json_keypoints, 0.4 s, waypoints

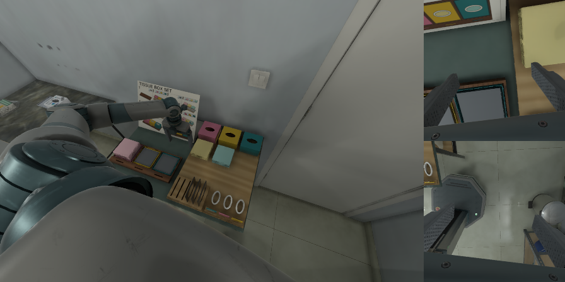R 352 -329 551, 0 0 -100, 0 -100 0, 128. L 475 460 101, -1 0 -100, 19 -98 0, 118. Base. Camera 117 38 838, 50 30 -81, 52 -86 0
{"right": {"points": [351.9, -328.6, 670.8, 351.6, -254.9, 550.7, 351.6, -402.9, 551.0]}, "left": {"points": [475.7, 460.3, 220.8, 488.3, 392.8, 100.7, 461.6, 528.1, 101.0]}, "base": [0.0, 0.0, 0.000]}

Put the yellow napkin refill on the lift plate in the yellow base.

{"right": {"points": [351.7, -329.5, 670.7, 351.3, -255.6, 550.6, 351.3, -403.6, 550.8]}, "left": {"points": [537.0, 358.5, 201.9, 549.9, 290.9, 81.8, 523.4, 426.2, 82.0]}}
